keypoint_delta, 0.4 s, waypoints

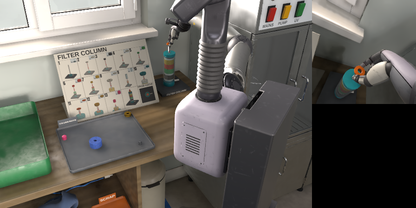R 62 572 1467, -34 94 0, -9 -3 100, 14, tips 13 21 105, 13 57 105, 5 37 57, -8 35 50. Base. Camera 811, 0 53 85, 100 1 0

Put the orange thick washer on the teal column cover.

R500525499499499514501500487t500505499i500496499m500500501r500500500 B500500500
